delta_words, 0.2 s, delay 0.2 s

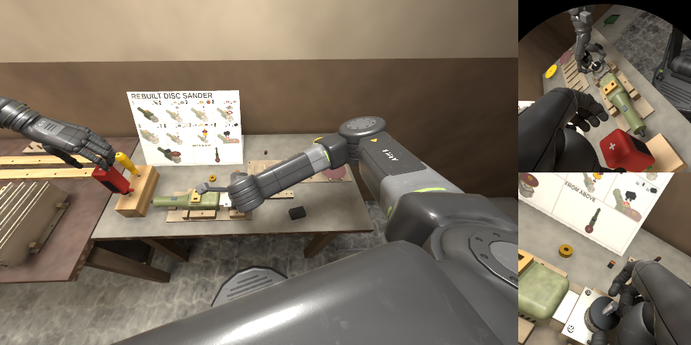R -86 557 310, -20 98 -2, -3 1 100, 29, tips 16 16 107, 16 77 108, 6 43 72, -10 40 62, -22 40 56. L -452 389 307, 0 100 0, -100 0 5, 62, tips 15 -8 124, 21 -85 125, 4 -86 125, -12 -86 122, -28 -88 109. Base. Head -17 53. Camera 641, 0 81 59, 100 0 0

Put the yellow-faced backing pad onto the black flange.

R up 12 open 1t500501500i500500500m500500502r500499503l501500502 L right 0 close 1t500500500i500499500m500500500r500500500l500501500 B500500500
